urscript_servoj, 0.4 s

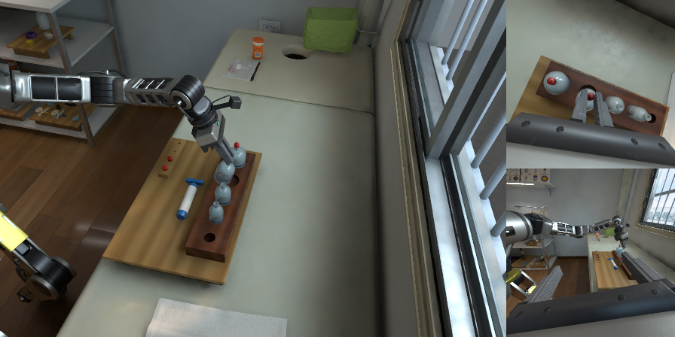R joints 42 26 -10 98 -61 87 -61, 422 -91 981, -17 98 -7, 95 18 25, 110. L joints 63 49 -39 71 -131 88 29, 596 452 829, 42 17 -89, 39 -92 1, 13. Torso joints 244. Base. Camera 942 -212 1510, -28 66 -69, 90 43 5
servoj([0.7293, 0.4474, -0.1739, 1.7079, -1.0707, 1.5266, -1.0576]) # right
rq_move(0) # right
servoj([1.1045, 0.8626, -0.6814, 1.2350, -2.2814, 1.5286, 0.5071]) # left
rq_move(225) # left
set_torso([0.244])
set_base([0.000, 0.000, 0.0000])

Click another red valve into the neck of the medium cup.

servoj([0.7354, 0.4444, -0.1786, 1.7017, -1.0737, 1.5263, -1.0561]) # right
servoj([1.0671, 0.8578, -0.6925, 1.2155, -2.2810, 1.4988, 0.5062]) # left
rq_move(254) # left
set_torso([0.243])
set_base([0.000, 0.000, 0.0001])
